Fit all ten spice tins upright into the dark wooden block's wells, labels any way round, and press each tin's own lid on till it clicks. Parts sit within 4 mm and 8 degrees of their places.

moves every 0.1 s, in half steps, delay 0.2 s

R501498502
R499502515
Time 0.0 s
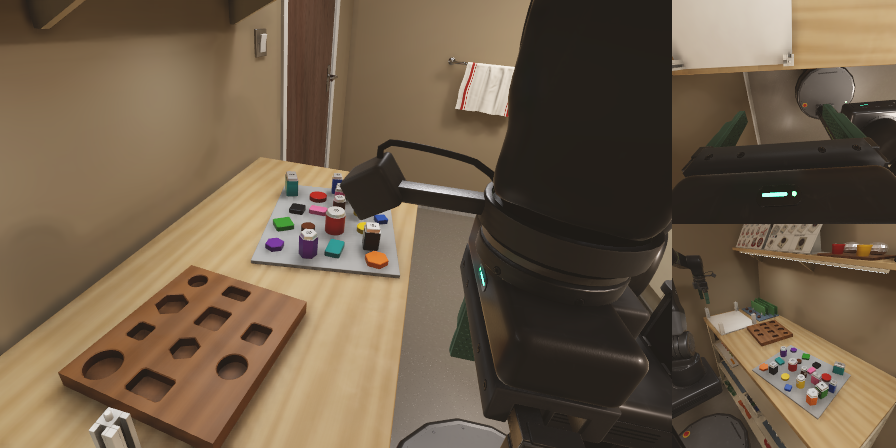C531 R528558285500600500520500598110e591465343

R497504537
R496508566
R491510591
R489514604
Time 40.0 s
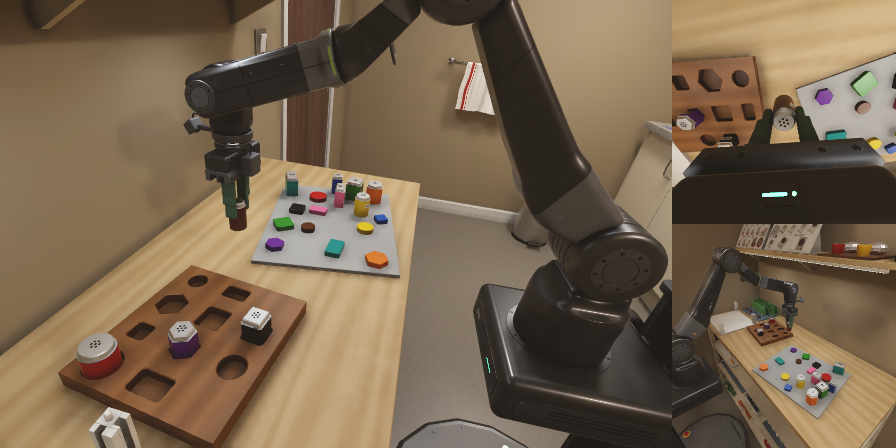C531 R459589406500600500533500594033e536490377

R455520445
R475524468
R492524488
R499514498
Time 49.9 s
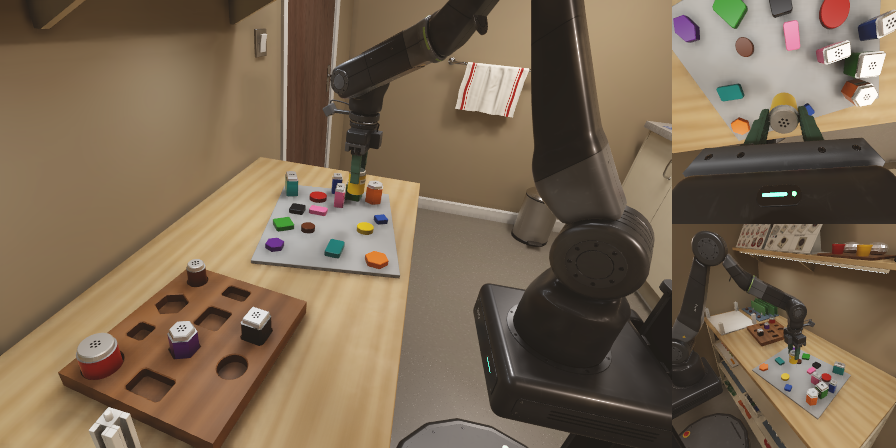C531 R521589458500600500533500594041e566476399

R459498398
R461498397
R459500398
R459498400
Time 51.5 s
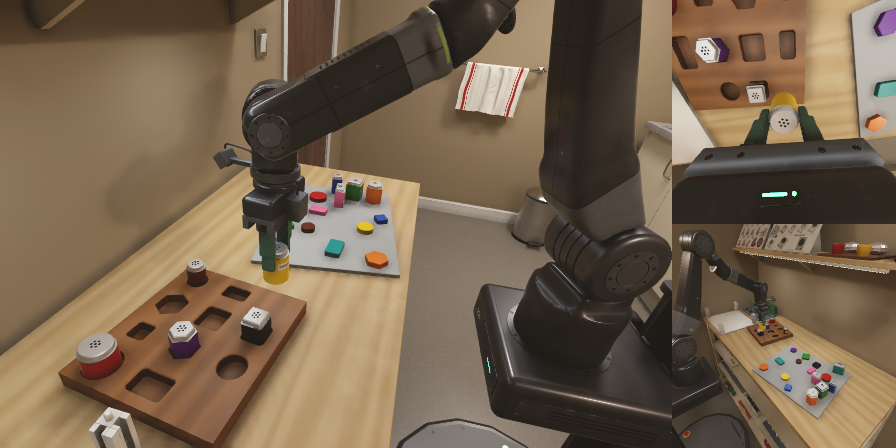C531 R483589368500600500533500594041e556475359

R466514414
R474520433
R485524461
R495524485
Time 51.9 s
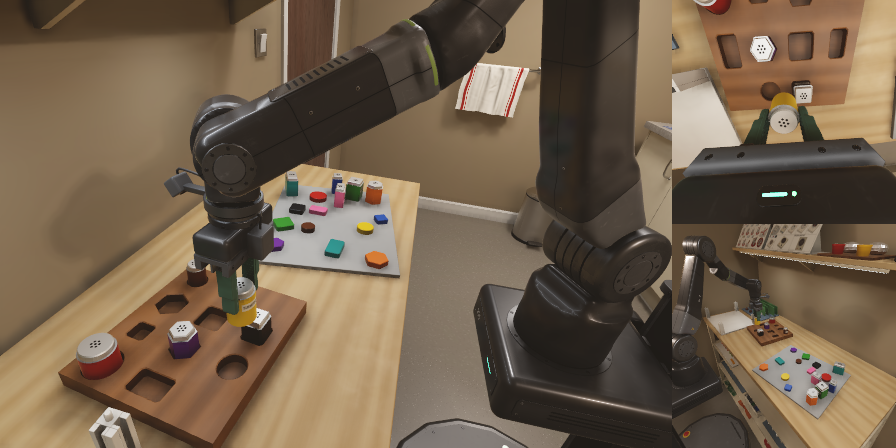C531 R474592347500600500533500594041e550480350

R499514498
hold
hold
hold
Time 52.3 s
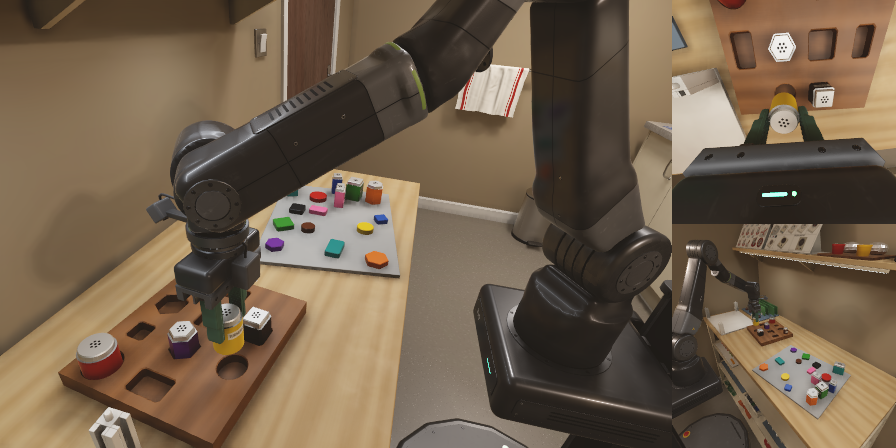C531 R472597341500600500533500594041e546483346

hold
hold
R504498505
hold
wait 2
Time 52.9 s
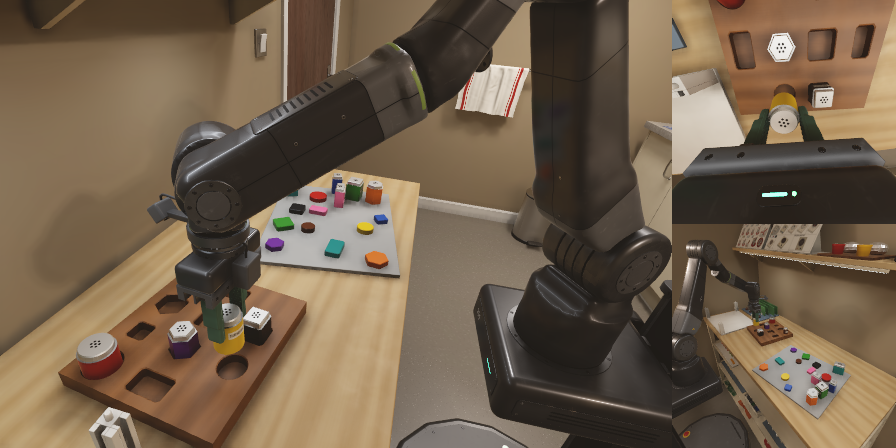C531 R472597342500600500533500594041e546483347

R503516501
R503538501
R503550501
R503550503
R503542501
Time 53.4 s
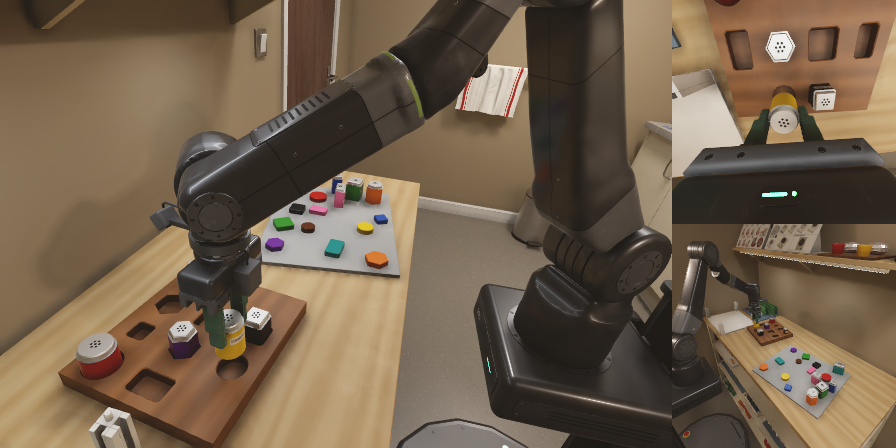C531 R472601342500600500533500594041e544484346

R503532501
R503524501
R503520501
R503512501
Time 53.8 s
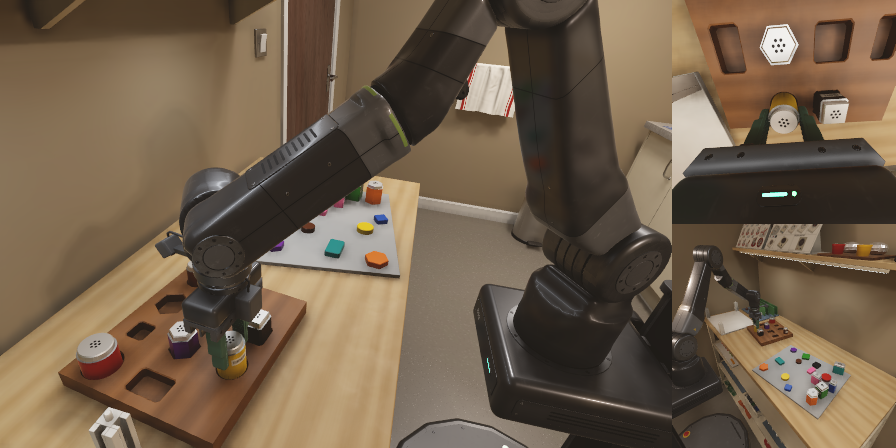C531 R472611342500600500533500594041e539488345

hold
hold
R503500501500500500512
hold
hold
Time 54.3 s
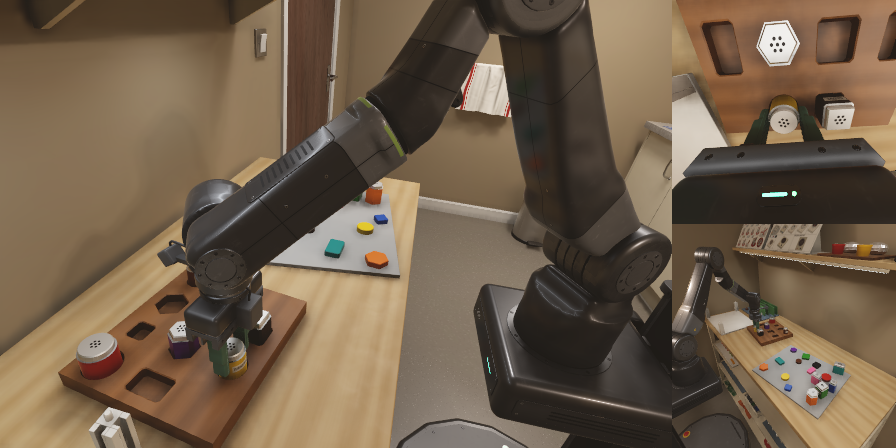C531 R472614342500600500533500594041e538490344

hold
hold
hold
R501476502
R501452504
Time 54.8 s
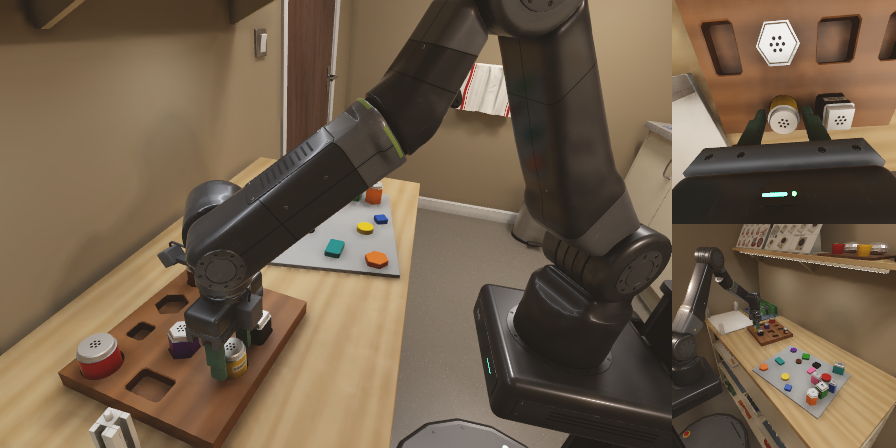C531 R472614342500600500533500594053e538490344

R506438511
R510438524
R520448555
R529464585
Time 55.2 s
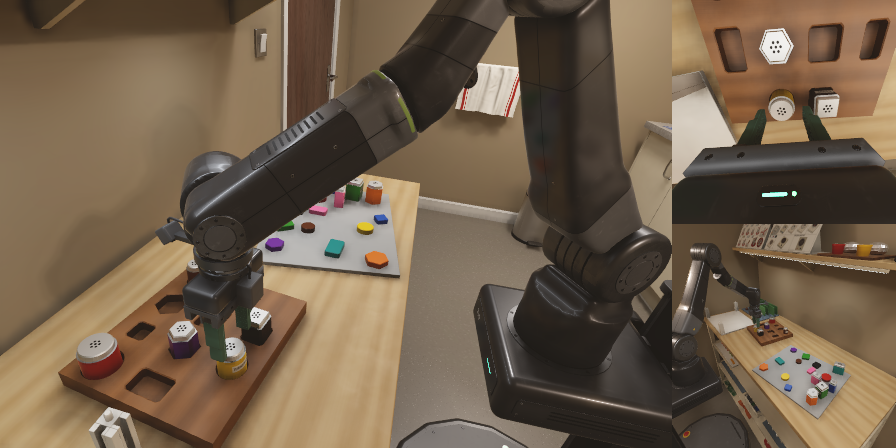C531 R473602344500600500533500594053e544484347

R534478600
R535488604500498500504
R538496605
R538498605
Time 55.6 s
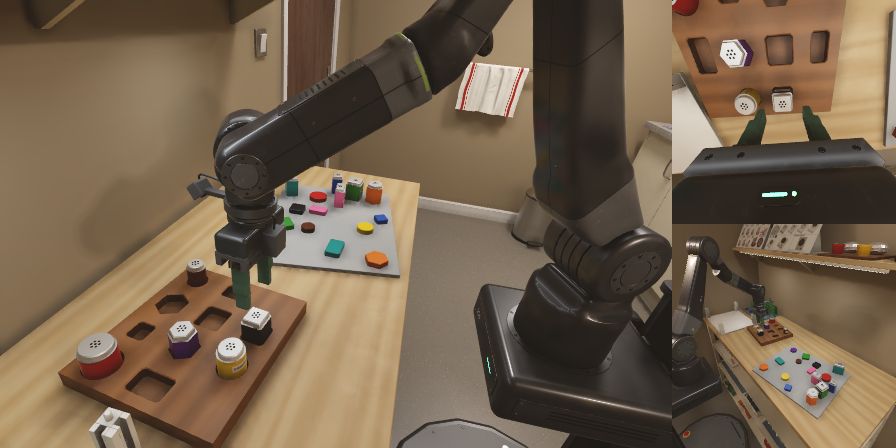C531 R479597365500600499532501595053e550479358

R537498604
R535498604
R535498604
R535498604
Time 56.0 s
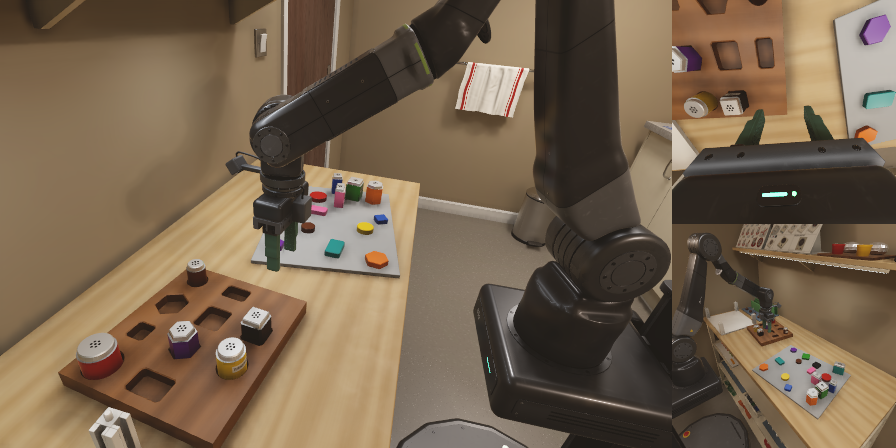C531 R486596385500600499532501595057e553477365

R537498604
R537498604
R537498602
R535498602
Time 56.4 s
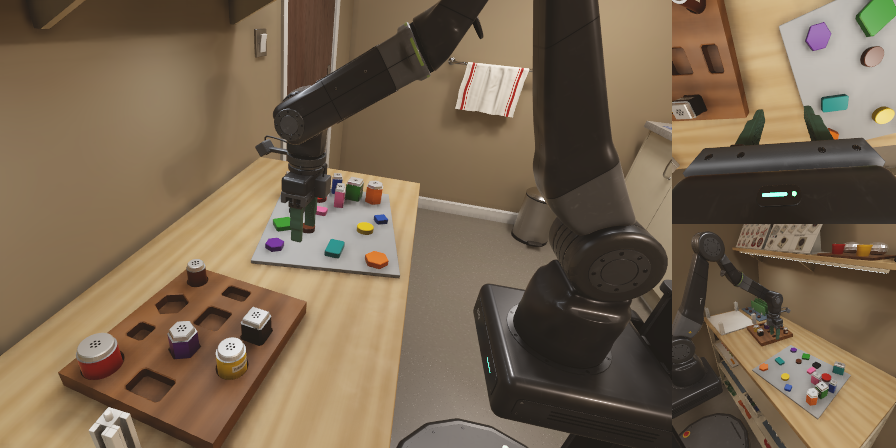C531 R495596412500600499532501595057e556476379

R535498604
R537498604
R537498602
R535498602
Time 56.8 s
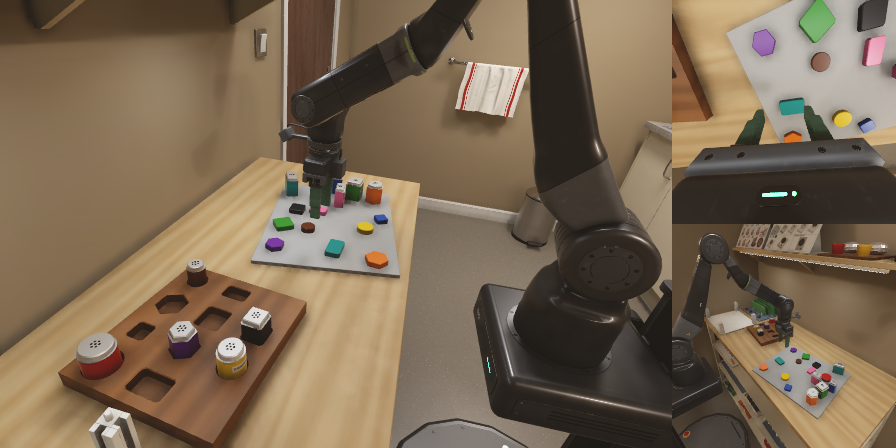C531 R502596432500600499532501595057e557477387

R535498602
R535498602
R537498602
R537498602
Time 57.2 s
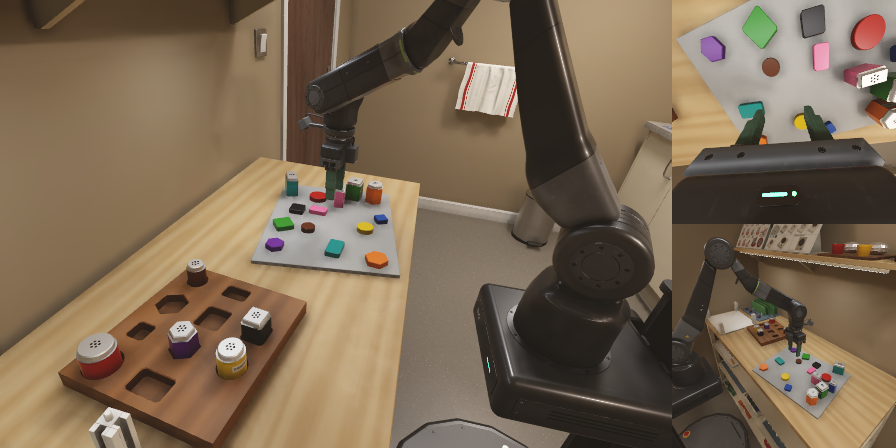C531 R509596455500600499532501595057e558480399

R537498602
R535498602
R535502602
R536506598
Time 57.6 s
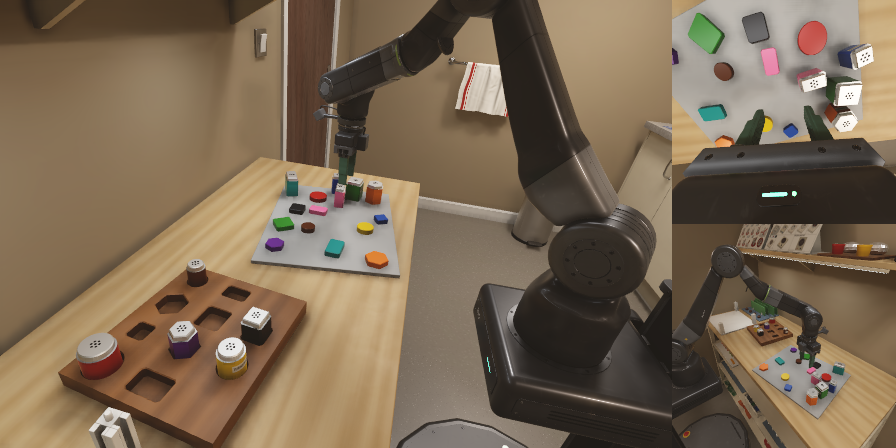C531 R517596478500600499532501595057e559486412

R531512584
R524520570
R515524541
R507524515
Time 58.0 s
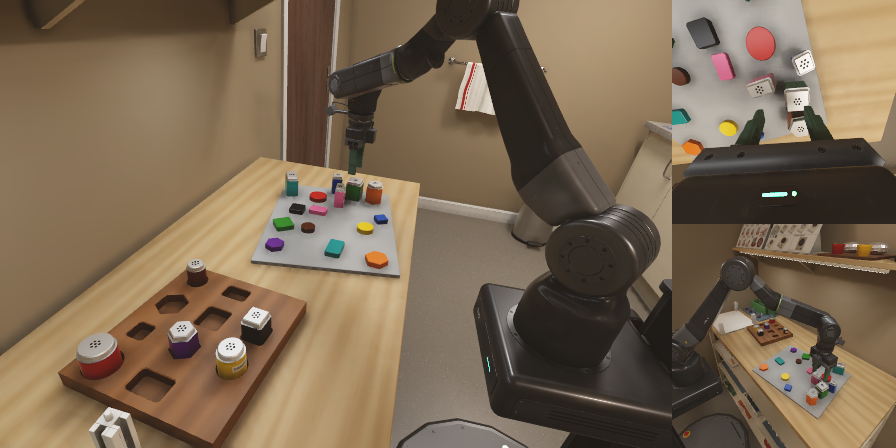C531 R524599499500600499532501595057e560494425

R503514501
hold
R501498497
hold
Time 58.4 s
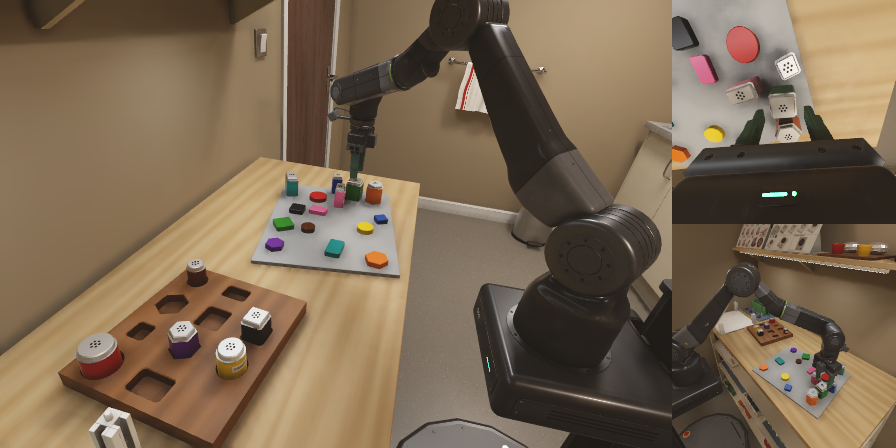C531 R525603503500600499532501595057e559499430

hold
hold
R501498496
R500496494
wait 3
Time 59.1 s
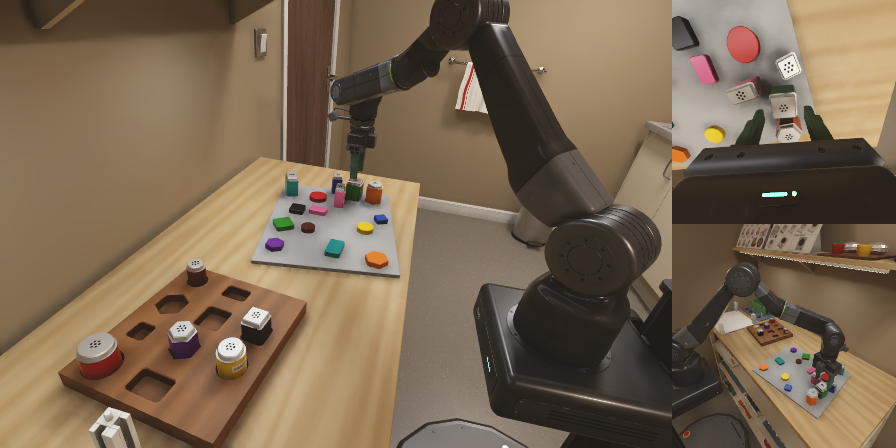C531 R525603503500600499532500595057e559499430

R501514497
R502530499501498502500
R502538499
R501536497
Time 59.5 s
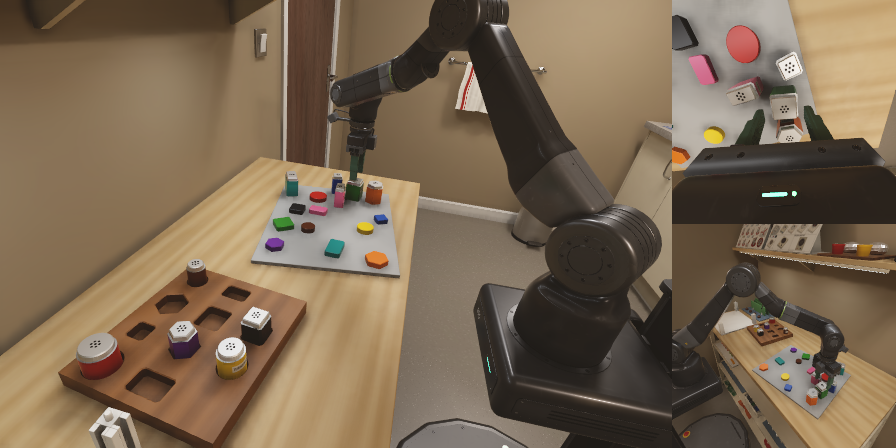C531 R525605503500600499532500595057e559499430

R503532497
R503522497
R501510497
hold
